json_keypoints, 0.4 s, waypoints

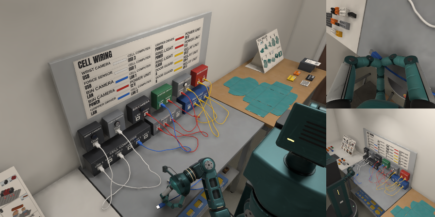R 112 -352 44, 62 -18 -77, -74 21 -64, 1, tips 0 -6 134, 9 5 137, -9 5 136. Base. Camera 510 11 976, -57 -55 -61, -70 72 1
{"arm": {"points": [38.1, -331.1, 135.7, 119.8, -354.5, 50.3, 104.4, -350.0, 36.9], "thumb": [0.0, -5.8, 133.7], "index": [8.7, 5.0, 136.6], "middle": [-9.0, 5.2, 136.4]}, "base": [0.0, 0.0, 0.000]}

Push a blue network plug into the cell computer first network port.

{"arm": {"points": [33.2, -333.8, 145.8, 114.1, -359.1, 60.3, 99.5, -354.5, 47.4], "thumb": [0.0, 1.7, 128.2], "index": [-6.8, -4.0, 123.1], "middle": [6.6, -3.3, 123.4]}}
